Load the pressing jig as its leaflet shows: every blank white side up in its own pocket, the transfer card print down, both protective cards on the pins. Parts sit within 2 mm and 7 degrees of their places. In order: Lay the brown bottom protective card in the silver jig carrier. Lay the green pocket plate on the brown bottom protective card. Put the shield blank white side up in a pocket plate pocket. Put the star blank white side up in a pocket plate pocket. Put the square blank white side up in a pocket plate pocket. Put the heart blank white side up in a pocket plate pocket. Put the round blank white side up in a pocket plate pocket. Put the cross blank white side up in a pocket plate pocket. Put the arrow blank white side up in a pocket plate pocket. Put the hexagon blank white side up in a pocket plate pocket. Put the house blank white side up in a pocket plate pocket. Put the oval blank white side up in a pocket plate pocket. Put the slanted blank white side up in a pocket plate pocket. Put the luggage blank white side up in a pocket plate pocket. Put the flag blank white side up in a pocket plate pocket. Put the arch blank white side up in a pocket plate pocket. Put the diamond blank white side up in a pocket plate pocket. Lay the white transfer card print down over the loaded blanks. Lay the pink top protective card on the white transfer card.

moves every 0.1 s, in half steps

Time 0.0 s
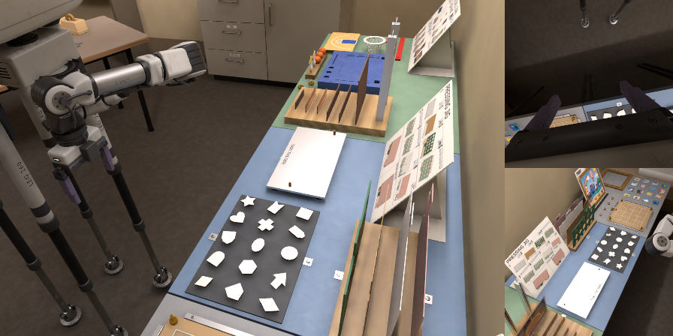C539 R396642418500600501537499593110e449600489

hold
B503498500
B512494500
B525488500
B537482500
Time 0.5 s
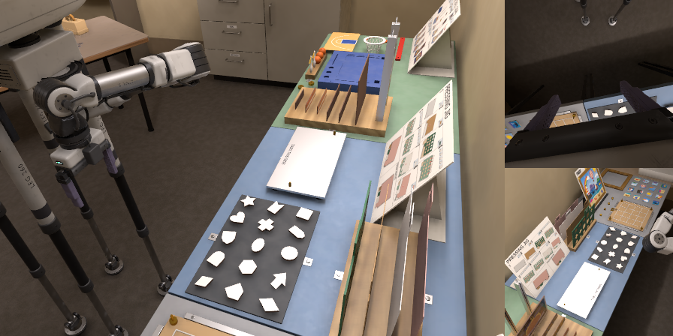C539 R401642413500600500537499593110e453600485

B546477500
B553473500
B557471500
B557471500
B554473500
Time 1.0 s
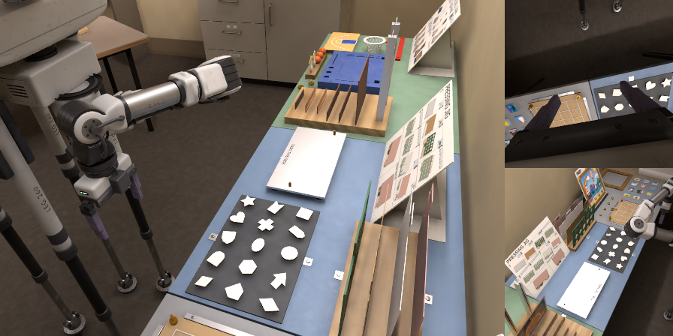C539 R423642388500600501537499593110e473600462

B548476500
B540480500
B530485500
B519491500
hold
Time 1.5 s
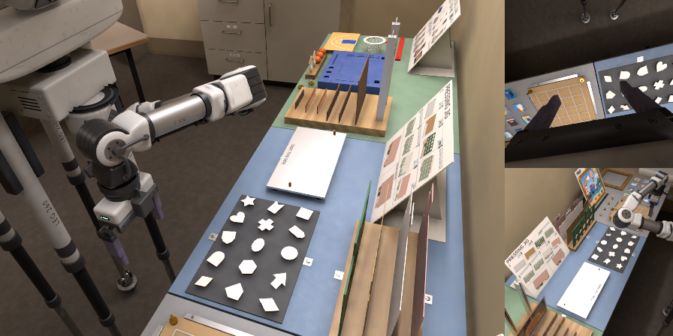C539 R435642374500600501537499593110e488600446

hold
hold
hold
hold
hold
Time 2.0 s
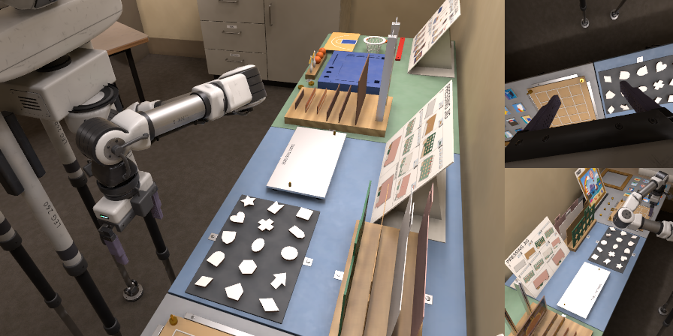C539 R435642375500600501537499593110e487600446

hold
R514498499500494500497
R533498495500484500489
R561496491500472498500
R585496489498460498479
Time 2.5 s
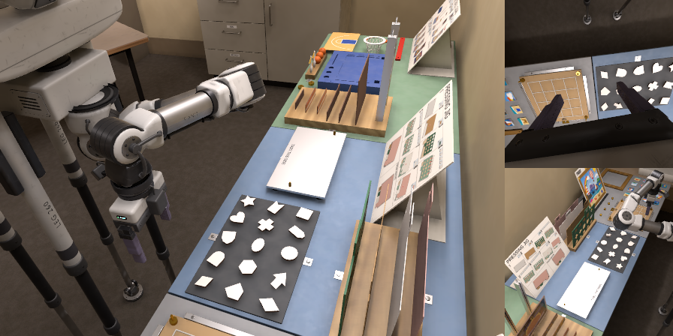C539 R444642374501600501523499597093e487600449

R606494487498450498500
R616494486498444498490
R622492485498442498500
R622492483498442498490
R622492483496442496500
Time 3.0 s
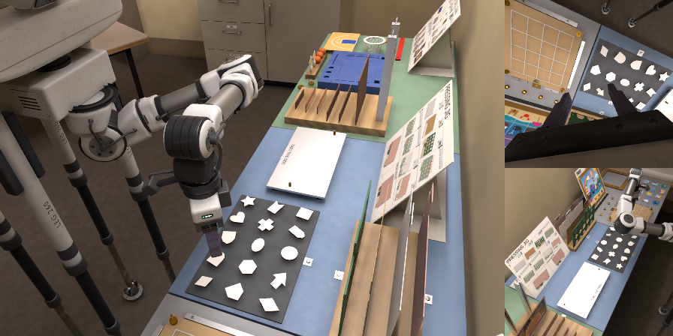C539 R475640370502600500472501596068e486599457

R622492483496442496490
R622492483496442498500
R622492483496442498489
R620494482496444496500
R620494482496444496492
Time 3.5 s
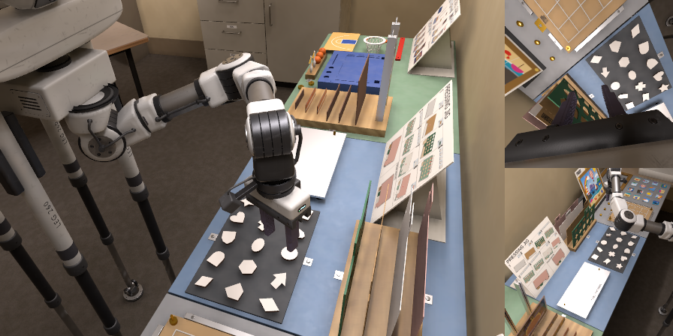C539 R507638366504600499428504569041e486597454

R620494480496446498500
R620496478496450500496
R609502475498462502500
R595508474500472502500
R585512471502484504500
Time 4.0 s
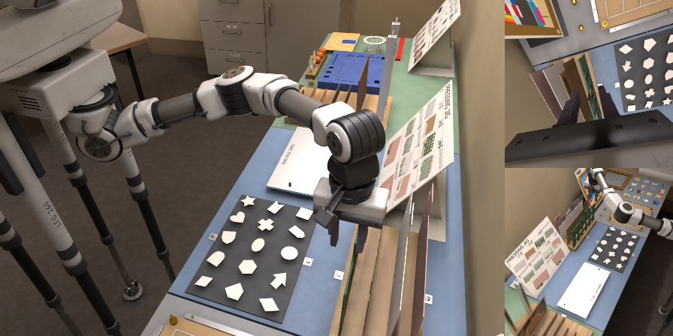C539 R535638361503600499408503539035e487598438

R575514470502492504500
R556514477502496504500
R536510483
R517504489500500500500
hold
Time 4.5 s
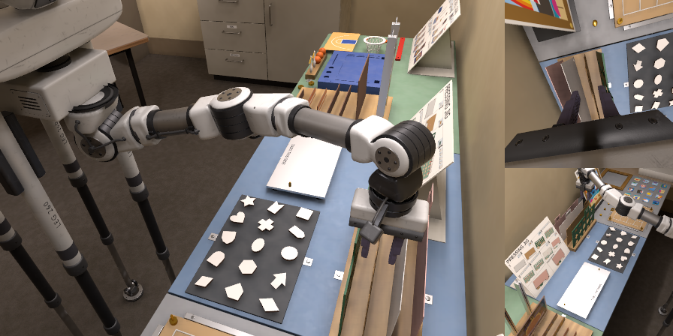C539 R546641356499600500407499536035e485601420

hold
hold
R502510500
R502522502
R502536504
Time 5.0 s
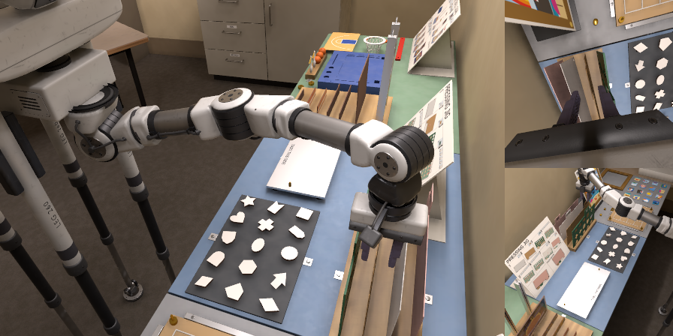C539 R546644357500600500407500536035e485602420

R502540504
R500536502
R500528500
R500514500
R500504500
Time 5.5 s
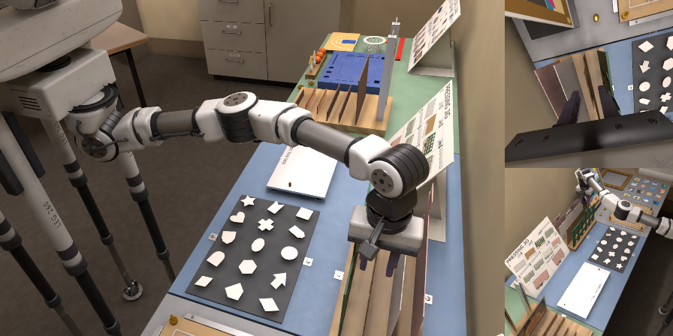C539 R546651357500600500407500536035e487606423

hold
R500500498500500498465
hold
hold
hold
hold
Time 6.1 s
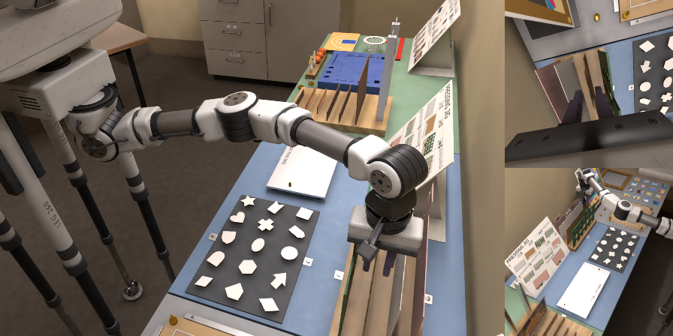C539 R546651357501600500407500536017e487605423

hold
hold
hold
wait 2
R500490500
R500478500
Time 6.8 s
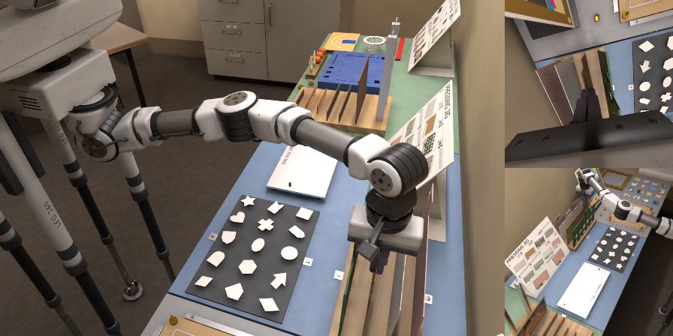C539 R546650357500600500407500536001e487605423

R500462500
R498450500
R494438501499500494500
R488426505497498488500
R477410512492494479500
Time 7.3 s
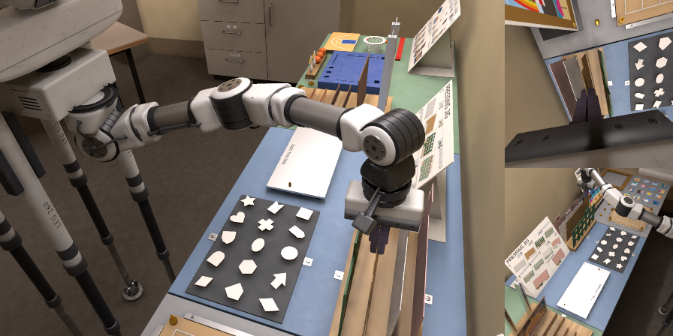C539 R544634357506600498407506535001e485598425

R464398517488492473500
R460396525487492469500
R457398528485492469500e482448591
R462406541485488471500e484470591
R467416555482482474500e486486591
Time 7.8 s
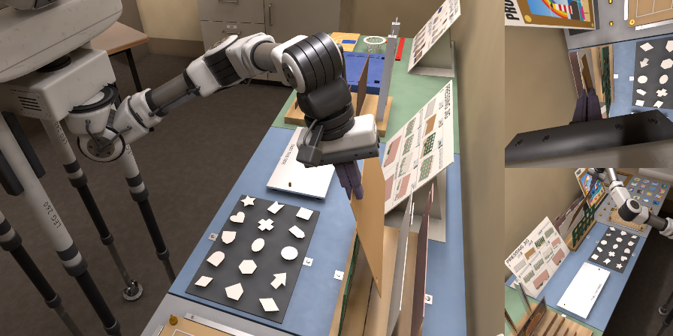C539 R534608365534593487410536524001e482585449

R474434572480474480500e490506593
R477452582477466486500e488514593
R483468585475462492500
R485478585474462494500
R487486585474460496500
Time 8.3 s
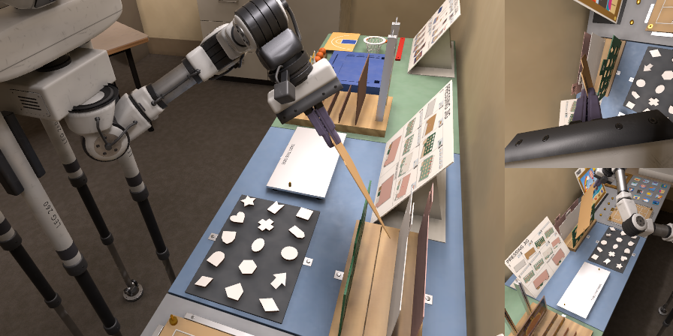C539 R528598387550585481413548486001e477586473

R487488585472460498500
R487492585470462499500
R487494585470462499500
R487498585470462499500
R487498585470462501500e451526576
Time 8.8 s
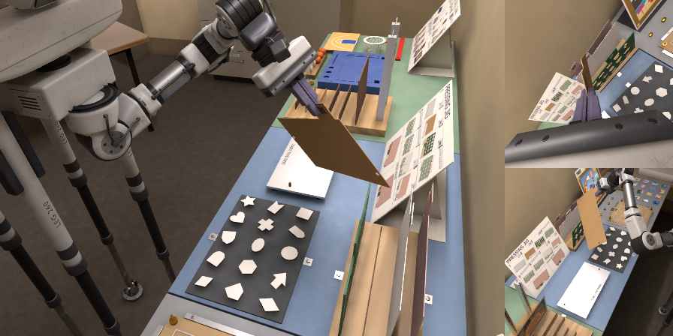C539 R525596409558578477426539445001e467593495

R486502587470464501500e445528574
R486504587468464501500
R487508585468464501500
R489510585468466501500
R491514586466466501500
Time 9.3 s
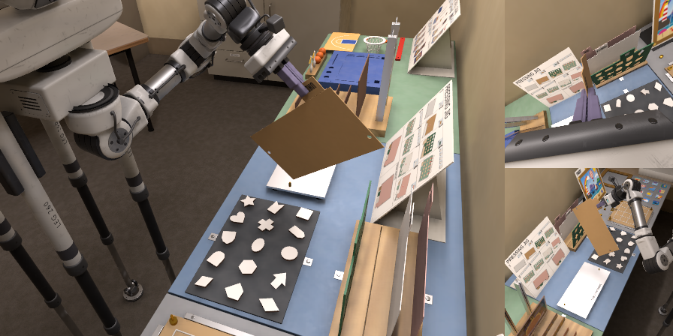C539 R521598431566571475449517416001e453603514

R491516586464466503500
R491520586464468503500
R493524586464470501500
R495528586464470501500
R495530584464472501500
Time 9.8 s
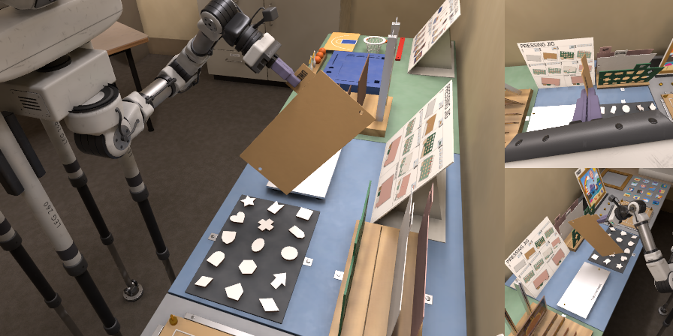C539 R519604454573563472476485404001e437623525

R497536584462472501500
R499540584462472501500
R499544582462474501500
R499548580462476501500
R499552580460478501500
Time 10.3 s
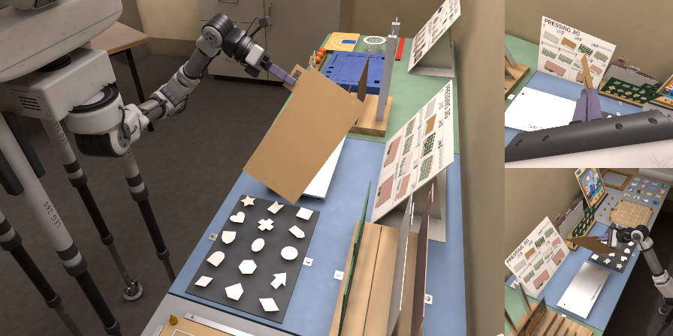C539 R518615475579552469498451413001e421647527

R501556580460480501500
R501562580460480499500
R501566578462482499500
R501568576462484499500
R504572575462484501500
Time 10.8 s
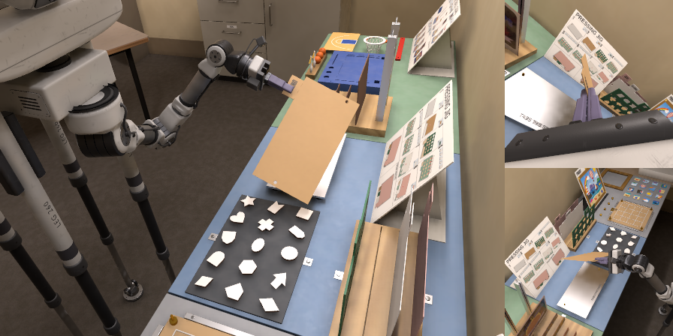C539 R519632496585539466509424436001e408673518

R504578573462486499500
R502580570462488499500e490580431
R502584570462488499500e509582418
R502588566464490499500e510566427
R502594564464492499500
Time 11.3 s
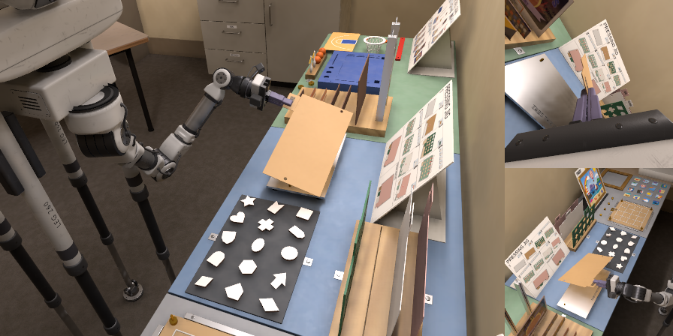C539 R520654514589526463513407467001e406693500

R502592564466492499500
R503594560468492497500
R503592552472494498500
R501582540478496498500
R500566528484498501500
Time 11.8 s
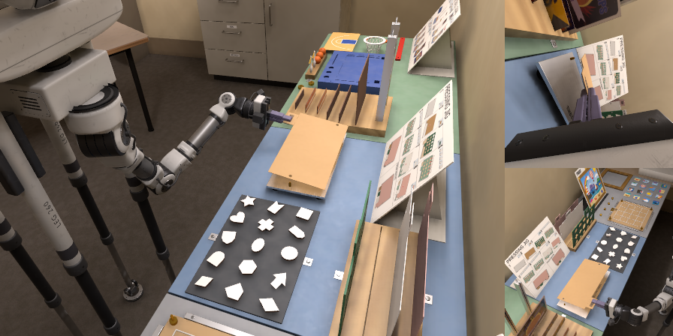C539 R520677528592515463512401492001e406700490

R501546516490498501500
R501530506
R500514502
hold
hold
R500500500
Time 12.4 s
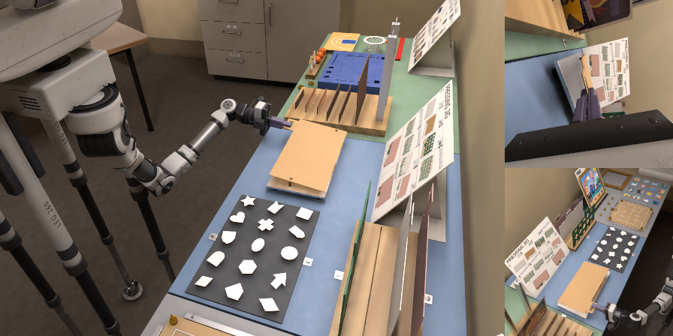C539 R520682529592514463513401495001e406701489

R500500500498500498500
R496500502
R494500501
R494502501500498498500
R496508502
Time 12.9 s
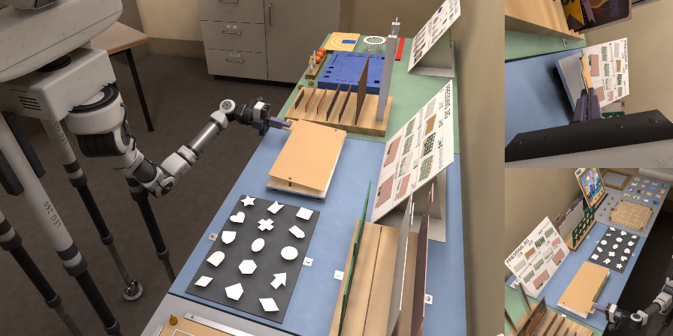C539 R519682530592513463512401495001e406701488

R498512502
R500514500
R500512498
R500510500
hold
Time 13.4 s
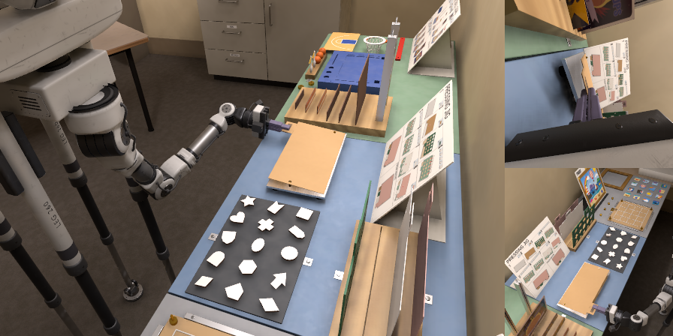C539 R519686530592512464511401495001e406702487

hold
hold
R500500500500500500520
hold
hold
hold
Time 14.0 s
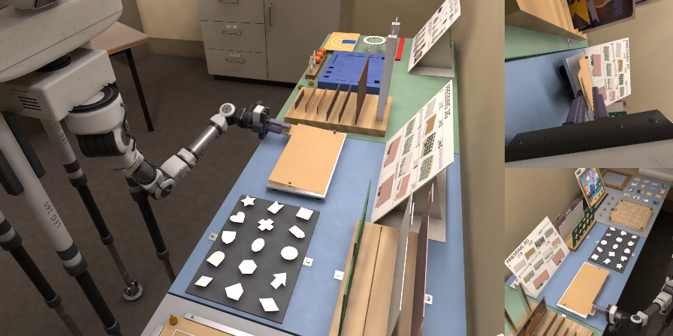C539 R519686530592512464511401495021e406702487

hold
hold
R502500500500500500521
hold
hold
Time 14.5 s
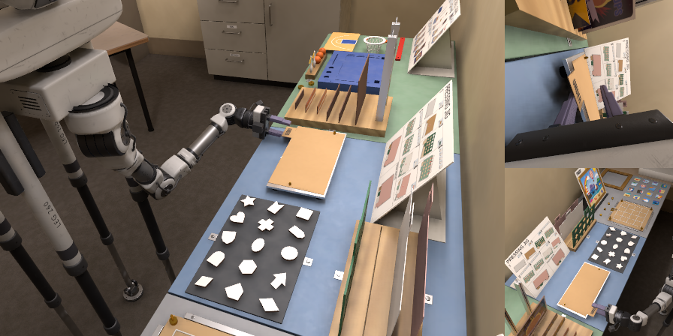C539 R519686530592512464511401495042e406702487

R500500498
R500500498500500500520
R502500500
R502500500
hold
hold
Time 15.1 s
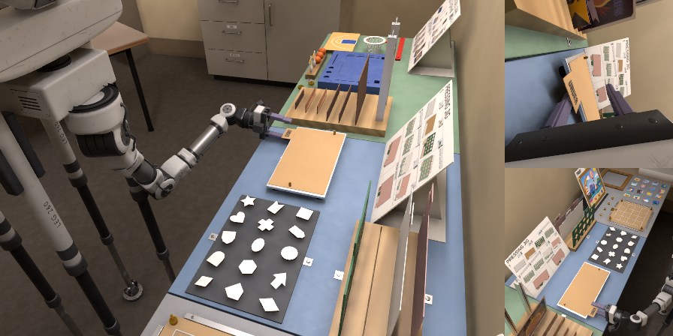C539 R519686529592512464511401495062e406702487

hold
R488502505
R473500510
R452490518502502504500
R440474521505502510500
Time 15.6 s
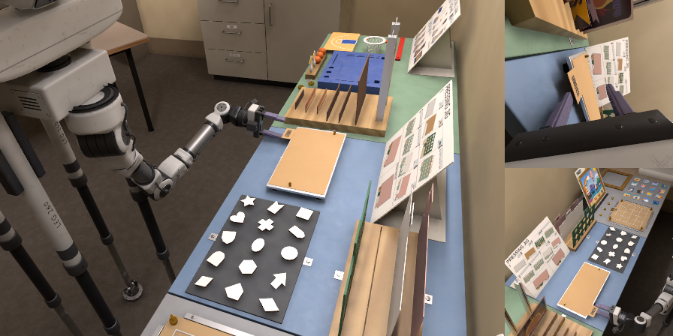C539 R512685532592515463513401494062e404702486

R455440508514502523500
R481410484527504534495e503466554
R495410447546512528500e516468548
R495428417559520515490
R493446399564528508500
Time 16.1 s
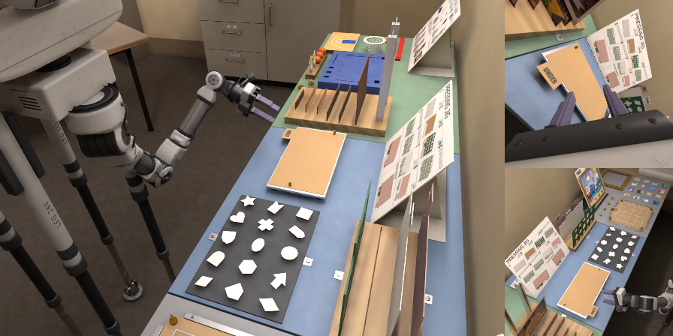C539 R507665521583546467530415457052e404696496

R493454393564532502496
R493460391562536501500e519486516
R493460391560540501495
R493460391558542501500
R495462391556544503497
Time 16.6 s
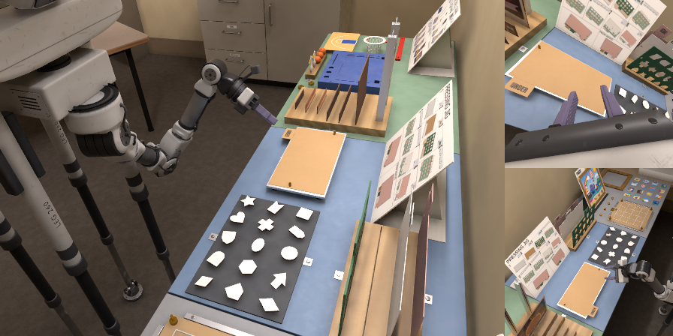C539 R505655492571564472508453412040e409690502

R497462391556546503500e536424569
R502464390554550505497e539398582
R504466390552552505500e547374580
R506470388548552506500e573372559
R510474386545554508500
